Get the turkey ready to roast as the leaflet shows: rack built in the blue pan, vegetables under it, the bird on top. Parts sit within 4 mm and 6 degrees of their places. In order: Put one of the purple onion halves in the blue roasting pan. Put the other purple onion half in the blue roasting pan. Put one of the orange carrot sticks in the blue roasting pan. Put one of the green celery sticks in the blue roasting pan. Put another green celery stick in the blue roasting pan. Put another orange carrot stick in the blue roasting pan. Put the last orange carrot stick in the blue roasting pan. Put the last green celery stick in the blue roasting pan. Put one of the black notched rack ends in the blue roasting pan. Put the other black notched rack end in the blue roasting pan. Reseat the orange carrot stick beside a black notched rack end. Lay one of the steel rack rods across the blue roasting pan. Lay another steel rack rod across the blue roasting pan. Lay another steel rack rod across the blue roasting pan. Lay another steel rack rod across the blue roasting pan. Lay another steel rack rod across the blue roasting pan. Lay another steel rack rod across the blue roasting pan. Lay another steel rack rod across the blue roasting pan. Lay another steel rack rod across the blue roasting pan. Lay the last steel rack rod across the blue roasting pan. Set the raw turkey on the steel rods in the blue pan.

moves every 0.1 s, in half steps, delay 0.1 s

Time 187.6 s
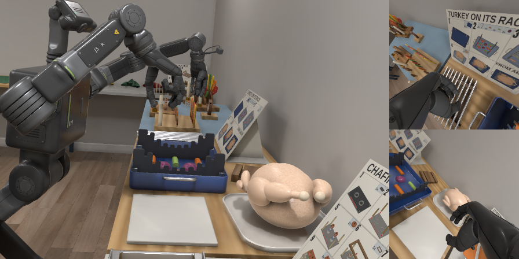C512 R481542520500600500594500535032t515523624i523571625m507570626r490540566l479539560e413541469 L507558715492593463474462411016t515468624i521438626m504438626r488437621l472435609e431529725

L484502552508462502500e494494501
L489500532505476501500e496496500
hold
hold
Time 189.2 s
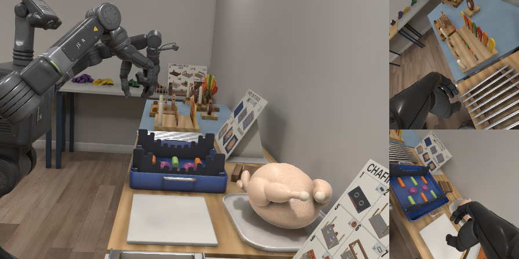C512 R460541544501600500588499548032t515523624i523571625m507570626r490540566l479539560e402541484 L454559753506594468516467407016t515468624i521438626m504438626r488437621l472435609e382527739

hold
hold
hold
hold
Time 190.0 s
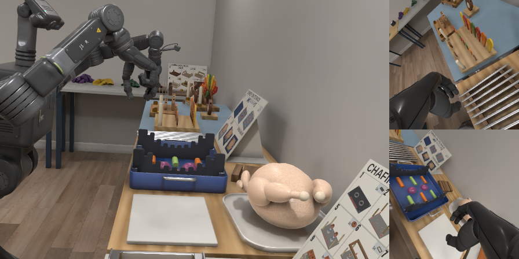C512 R462542543500600500588500548032t515523624i523571625m507570626r490540566l479539560e403541483 L457559752506595468516467407016t515468624i521438626m504438626r488437621l472435609e382527739

L500502500
L505514501
L515534505
L528560511
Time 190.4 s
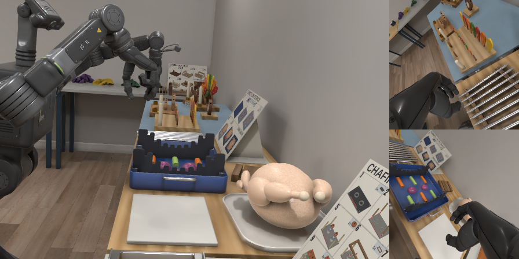C512 R462542543500600500588500548032t515523624i523571625m507570626r490540566l479539560e403541483 L457560753505595468516467407016t515468624i521438626m504438626r488437621l472435609e383527739

L536580518
L543592521
L545596520e536520490
L545598520
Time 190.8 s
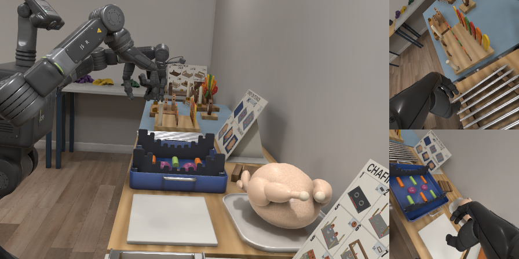C512 R462542544500600500588500548032t515523624i523571625m507570626r490540566l479539560e403541483 L464576756505594468516467407016t515468624i521438626m504438626r488437621l472435609e388532738

L542594519501498497500
L540592520
L536580518
L526558512
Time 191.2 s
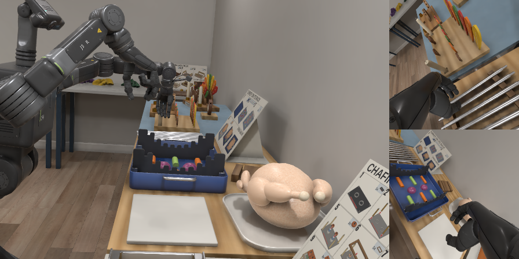C512 R463542543500600500588500548032t515523624i523571625m507570626r490540566l479539560e403541483 L474596760506594467517467407016t515468624i521438626m504438626r488437621l472435609e397538735

L515532505
L505510501
L500500500
hold
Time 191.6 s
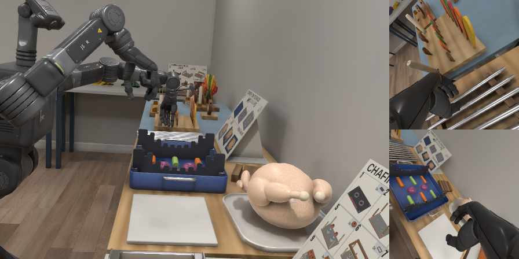C512 R463542544500600500588500548032t515523624i523571625m507570626r490540566l479539560e403541483 L478605762506594468517467407016t515468624i521438626m504438626r488437621l472435609e402542733

hold
hold
hold
hold
L498496501
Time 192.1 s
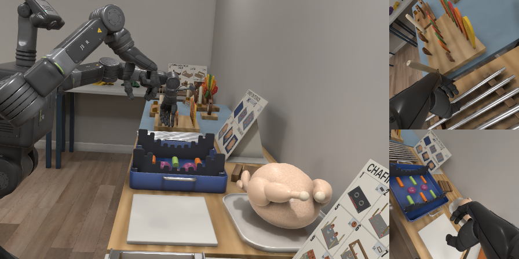C512 R463542543500600500588500548032t515523624i523571625m507570626r490540566l479539560e403541483 L478605762506594468517467407016t515468624i521438626m504438626r488437621l472435609e403542733

hold
hold
hold
L496504498
L496512498
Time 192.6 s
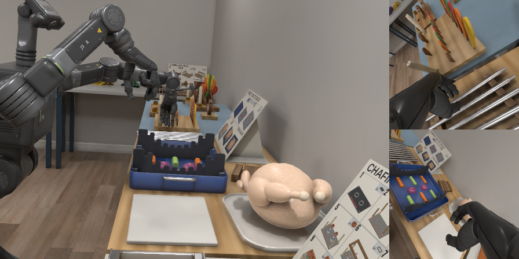C512 R463542543500600500588500548032t515523624i523571625m507570626r490540566l479539560e403541483 L478605762506594468517467407016t515468624i521438626m504438626r488437621l472435609e403542733

L495524499501498502500
L495532499
L496532498
L496530498
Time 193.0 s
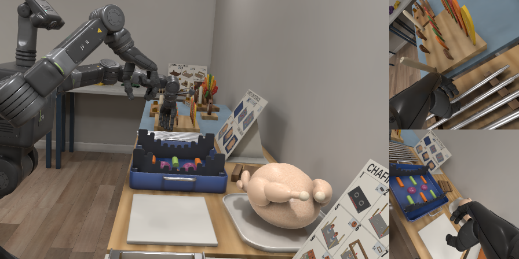C512 R463542543500600500588500548032t515523624i523571625m507570626r490540566l479539560e403541483 L477611762506595468518468407016t515468624i521438626m504438626r488437621l472435609e403544733

L497520499e503502498
L497514499
hold
hold
